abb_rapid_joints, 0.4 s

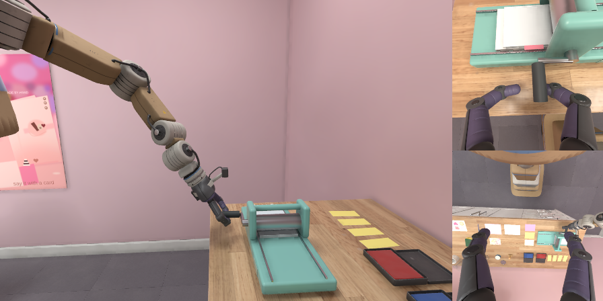R joints 158 -18 -113 72 -63 75 95, 283 28 542, 0 0 -100, 0 100 0, 126, tips 0 -74 146, 0 74 147. L joints 64 49 -115 81 -10 -26 -160, 486 387 41, 57 0 -82, -1 -100 0, 22, tips 0 20 130, 0 -19 131. Torso joints 744. Camera 448 -283 376, 5 98 -19, 100 -5 -2
T_ROB_R: MoveAbsJ [157.9,-18.2,-113.5,71.6,-63.2,75.0,94.7], vmax, fine, tool0;
T_ROB_R: g_MoveTo 126.1;
T_ROB_R: Set_thumb [0.0,-74.4,146.1];
T_ROB_R: Set_index [0.0,73.6,146.7];
T_ROB_L: MoveAbsJ [63.5,48.7,-114.9,80.6,-9.9,-26.3,-159.8], vmax, fine, tool0;
T_ROB_L: g_MoveTo 21.8;
T_ROB_L: Set_thumb [0.0,19.7,130.3];
T_ROB_L: Set_index [0.0,-18.8,130.5];
Set_torso [743.8];

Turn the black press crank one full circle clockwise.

T_ROB_R: MoveAbsJ [157.9,-18.0,-113.4,71.8,-63.3,74.9,94.6], vmax, fine, tool0;
T_ROB_L: MoveAbsJ [67.8,50.4,-112.9,89.2,-16.9,-31.7,-156.7], vmax, fine, tool0;
T_ROB_L: g_MoveTo 20.3;
T_ROB_L: Set_thumb [0.0,18.6,129.7];
T_ROB_L: Set_index [0.0,-18.6,130.3];
